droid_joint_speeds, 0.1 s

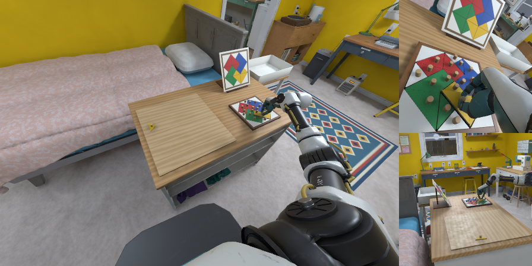R joints 26 58 67 62 -54 -3, 515 -647 38, 12 9 -99, 95 -30 9, 1, tips 15 35 125, 16 59 126, 6 44 71, -10 41 64, -21 40 57. Torso joints 249. Base. Camera 123 -37 579, 56 -27 -79, -39 -92 4

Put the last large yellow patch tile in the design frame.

[-0.06, 0.04, 0.02, 0.05, 0.03, 0.01, 1.00, 0.000, 0.000, 0.000, 0.000, 0.000, 0.000, 0.000, 0.000, 0.000, 0.000, 0.000, 0.000, 0.000, 0.000, 0.000, 0.000, 0.000, 0.000, 0.00]
